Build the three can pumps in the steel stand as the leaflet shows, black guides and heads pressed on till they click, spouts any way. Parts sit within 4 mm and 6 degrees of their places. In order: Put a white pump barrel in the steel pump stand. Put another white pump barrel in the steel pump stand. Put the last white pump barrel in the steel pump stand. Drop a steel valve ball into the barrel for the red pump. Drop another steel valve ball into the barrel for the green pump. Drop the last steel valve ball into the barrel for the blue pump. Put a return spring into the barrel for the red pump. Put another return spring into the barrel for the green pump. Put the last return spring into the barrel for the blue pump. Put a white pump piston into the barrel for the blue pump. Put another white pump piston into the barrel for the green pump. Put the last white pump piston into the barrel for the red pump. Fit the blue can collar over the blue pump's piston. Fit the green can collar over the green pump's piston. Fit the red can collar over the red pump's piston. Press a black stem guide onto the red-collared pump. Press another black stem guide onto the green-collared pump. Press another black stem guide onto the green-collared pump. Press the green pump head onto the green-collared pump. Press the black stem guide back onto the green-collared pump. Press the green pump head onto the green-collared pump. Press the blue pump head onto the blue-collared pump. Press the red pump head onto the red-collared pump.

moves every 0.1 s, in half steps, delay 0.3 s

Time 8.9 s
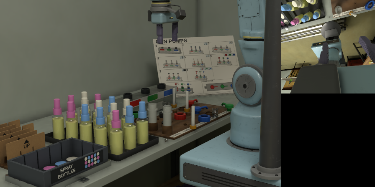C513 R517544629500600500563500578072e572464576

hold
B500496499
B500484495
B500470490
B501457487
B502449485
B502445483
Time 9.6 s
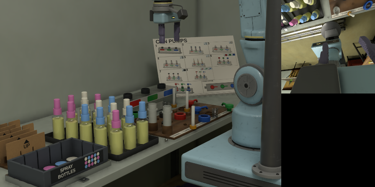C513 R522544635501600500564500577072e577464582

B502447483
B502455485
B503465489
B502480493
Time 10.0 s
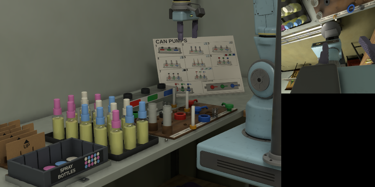C513 R541544657500600500568500574072e592464601

hold
hold
hold
hold
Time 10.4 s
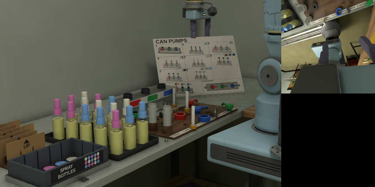C513 R549544666500600500569500572072e599464609

hold
hold
hold
hold
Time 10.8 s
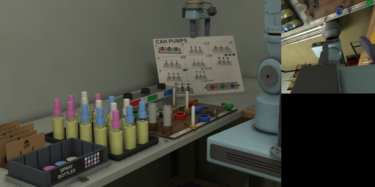C513 R548544666500600500569500572072e599464609

R485526486
R469554473500500500466
R458572464
R455580460
R454586457
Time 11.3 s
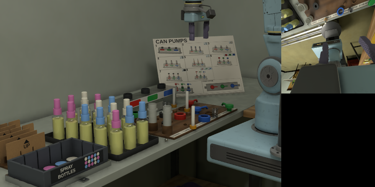C513 R544552662501600500569500572066e597464611

R450588456
R452586457
R452586457
R453586459
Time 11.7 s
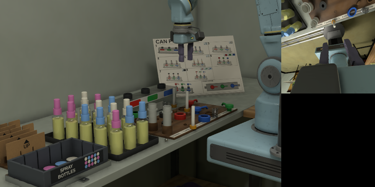C513 R534569654501600500569500572038e587467618

R457586461
R464576469
R474562476
R486536487
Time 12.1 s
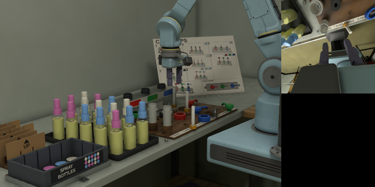C513 R524588645501600500569500572038e571473625

R497512496
R502500501
hold
hold
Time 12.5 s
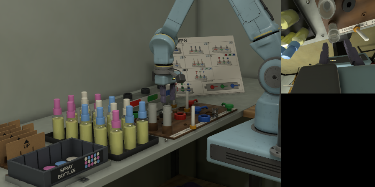C513 R520597642500600500569500572038e563477627

hold
R497518501502500501500
R496536503
R499540502
R503530504500500500488
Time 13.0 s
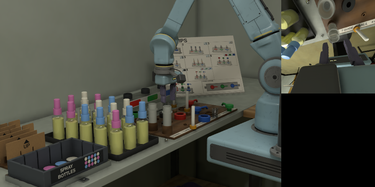C513 R520598642500600500569500572038e562478628

R504516502
hold
R500500500500500500495
hold
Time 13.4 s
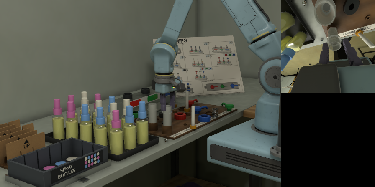C513 R520605642500600500569500572029e557482630

hold
R501472498
R500442500
R500428518
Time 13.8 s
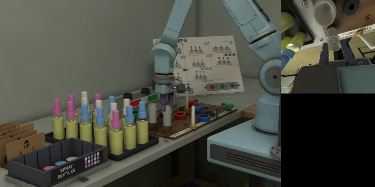C513 R520605642500600500569500572029e557482630

R496434540
R492444567
R487454590
R482464600
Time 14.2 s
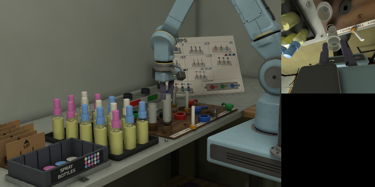C513 R520591647500600501569500572029e567476627

R477472600
R475478601
R474482603
R472482602
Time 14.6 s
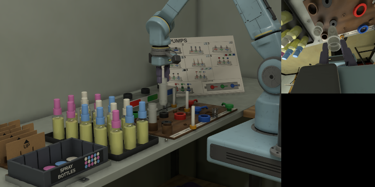C513 R517582667500600500569500572029e569477635

R469484603
R470488601
R470492601
R469496603
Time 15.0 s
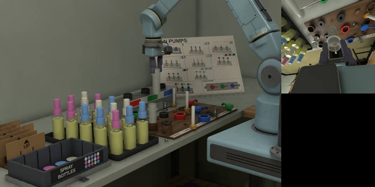C513 R511578690500600500569500572029e565485646

R469502599
R474514585
R481522562
R489516532
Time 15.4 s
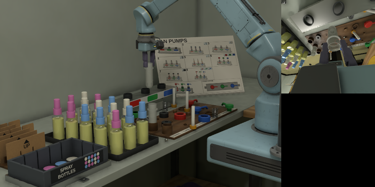C513 R505577713500600500569500572029e559498659

hold
R500498500
hold
R500502500
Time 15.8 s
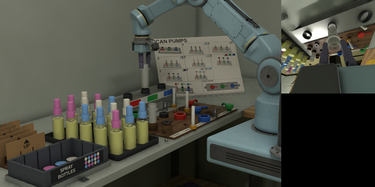C513 R503581722500600500569500572029e556506665

R502508501
R502514501501500503500
R502522501
R500530500500500500500
R500544500
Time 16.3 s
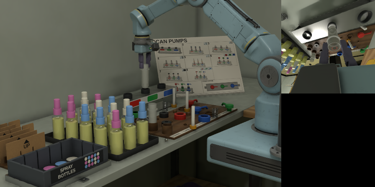C513 R503582722500600501569500572029e557506665

R500554500
R500556500
R500552500
R500542500
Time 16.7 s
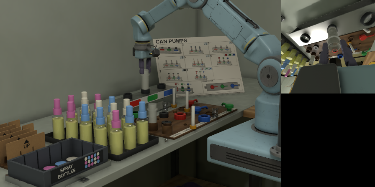C513 R503590722499600500569500572029e555509667

R500526500
R500512500
hold
hold
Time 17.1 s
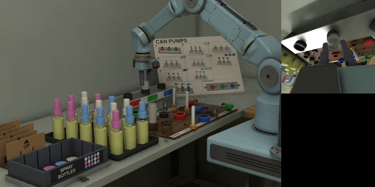C513 R503600722499600500569500572029e554513669

hold
R500500500500500500510
R500500500500500500508
hold
hold
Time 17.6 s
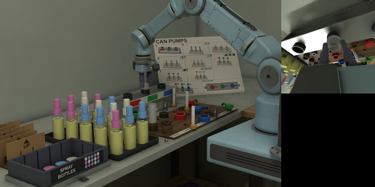C513 R503601722499600501569500572029e554513669

hold
hold
R511486481
R523472458
R525468430e527434462
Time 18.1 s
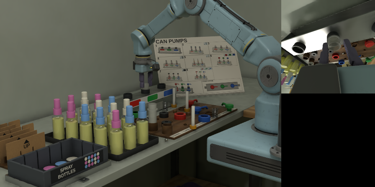C513 R503601722499600501569500572037e554513669

R520476410e526432452
R515482396
R511488392
R506494394
